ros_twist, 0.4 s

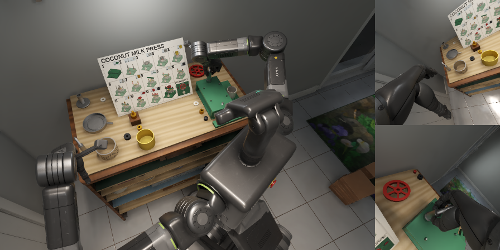R 456 -371 147, 1 0 -100, -10 -100 -1, 14, tips 15 33 124, 24 61 125, 7 61 125, -10 42 56, -22 41 51. L 372 368 320, 0 0 -100, -98 18 0, 96, tips 15 12 123, 21 -106 124, 4 -106 125, -13 -107 122, -28 -104 102. Base. Camera -60 351 977, 38 -41 -83, -72 -69 1

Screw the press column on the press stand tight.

right_twist: {linear: {x: 0.002, y: 0.002, z: -0.001}, angular: {x: 0.00, y: -0.01, z: -0.65}}
right_gripper: {position: 0.000}
right_thumb: {thumb_x: 0.000, thumb_y: 0.000, thumb_z: 0.000}
right_index: {index_x: 0.000, index_y: 0.000, index_z: 0.000}
right_middle: {middle_x: 0.000, middle_y: 0.000, middle_z: 0.000}
right_ring: {ring_x: 0.000, ring_y: 0.000, ring_z: 0.000}
right_little: {little_x: 0.000, little_y: 0.000, little_z: 0.000}
left_twist: {linear: {x: 0.000, y: 0.001, z: 0.000}, angular: {x: 0.00, y: 0.00, z: 0.00}}
left_gripper: {position: 0.096}
left_thumb: {thumb_x: 0.000, thumb_y: 0.000, thumb_z: 0.000}
left_index: {index_x: 0.000, index_y: 0.000, index_z: 0.000}
left_middle: {middle_x: 0.000, middle_y: 0.000, middle_z: 0.000}
left_ring: {ring_x: 0.000, ring_y: 0.000, ring_z: 0.000}
left_little: {little_x: 0.000, little_y: 0.000, little_z: 0.000}
cmd_vel: {linear: {x: 0.000, y: 0.000}, angular: {z: 0.000}}
